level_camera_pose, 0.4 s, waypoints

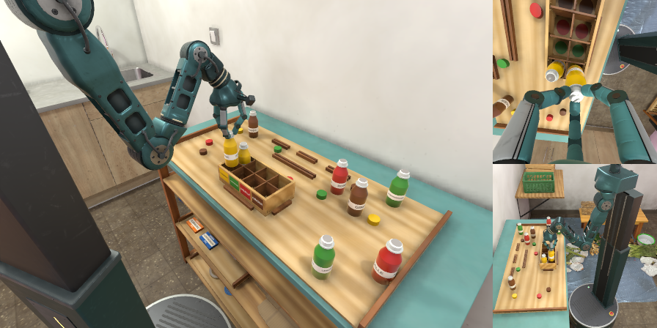R -68 372 721, 0 100 0, -94 0 -34, 18, tips 0 -16 152, 17 10 152, -15 8 152. Base. Camera 577, -2 57 82, 100 4 0
R483593430500600500406500466018t500500500i500500500m500500500 B500500500

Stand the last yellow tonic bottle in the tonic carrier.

R483597431499600500406499466003t500517492i479488488m519489488
